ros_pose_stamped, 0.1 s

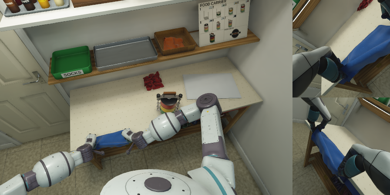R 541 49 845, 6 3 -100, 90 42 7, 0, tips 19 47 155, 27 59 153, 6 60 154. L 575 304 845, 9 17 -98, -99 15 -7, 0, tips 22 -45 154, 32 -63 155, 6 -59 153. Base. Camera 49 21 2036, 56 -14 -81, -27 -96 -2
right_pose: {position: {x: 0.5410, y: 0.0488, z: 0.8453}, orientation: {x: 0.536, y: 0.844, z: 0.028, w: 0.019}}
right_gripper: {position: 0.0000}
right_thumb: {thumb_x: 0.0187, thumb_y: 0.0465, thumb_z: 0.1548}
right_index: {index_x: 0.0269, index_y: 0.0592, index_z: 0.1534}
right_middle: {middle_x: 0.0061, middle_y: 0.0600, middle_z: 0.1535}
left_pose: {position: {x: 0.5747, y: 0.3035, z: 0.8454}, orientation: {x: -0.653, y: 0.751, z: 0.034, w: 0.090}}
left_gripper: {position: 0.0000}
left_thumb: {thumb_x: 0.0221, thumb_y: -0.0455, thumb_z: 0.1538}
left_index: {index_x: 0.0316, index_y: -0.0628, index_z: 0.1551}
left_middle: {middle_x: 0.0062, middle_y: -0.0591, middle_z: 0.1534}
base: {forward: 0.0000, left: 0.0000, turn_left: 0.000}

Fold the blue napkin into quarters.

right_pose: {position: {x: 0.5410, y: 0.0488, z: 0.8453}, orientation: {x: 0.536, y: 0.843, z: 0.028, w: 0.019}}
right_gripper: {position: 0.0006}
right_thumb: {thumb_x: 0.0241, thumb_y: 0.0810, thumb_z: 0.1412}
right_index: {index_x: 0.0288, index_y: 0.0440, index_z: 0.1463}
right_middle: {middle_x: 0.0068, middle_y: 0.0528, middle_z: 0.1495}
left_thumb: {thumb_x: 0.0247, thumb_y: -0.0734, thumb_z: 0.1430}
left_index: {index_x: 0.0283, index_y: -0.0428, index_z: 0.1463}
left_middle: {middle_x: 0.0064, middle_y: -0.0536, middle_z: 0.1501}
base: {forward: 0.0001, left: -0.0002, turn_left: 0.000}
